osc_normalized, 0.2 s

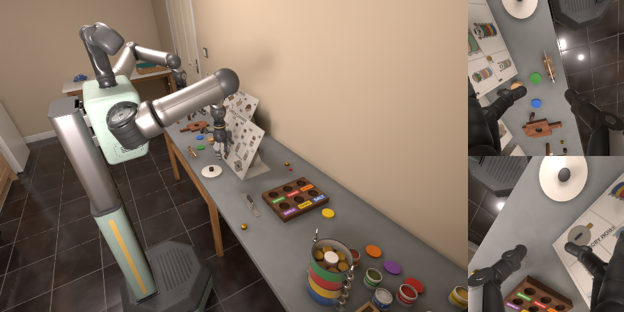R 474 -22 961, -1 0 -100, 74 68 -1, 52, tips 0 -36 145, 23 99 132, 0 34 147, -23 100 132. L 412 300 1074, 0 0 -100, -93 37 0, 53, tips 0 36 145, 23 -101 131, 0 -35 146, -23 -103 129. Base. Camera 43 -1054 1665, 36 76 -55, 88 -47 -7

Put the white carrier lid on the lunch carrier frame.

[-0.075, 0.212, -0.186, 0.000, 0.000, 0.000, 0.17, 0.000, 0.000, 0.000, 0.000, 0.000, 0.000, 0.000, 0.000, 0.000, 0.000, 0.000, 0.000, 0.000, 0.002, -0.001, 0.000, 0.000, 0.000, 0.16, 0.000, 0.000, 0.000, 0.000, 0.000, 0.000, 0.000, 0.000, 0.000, 0.000, 0.000, 0.000, 0.000, 0.000, 0.000]
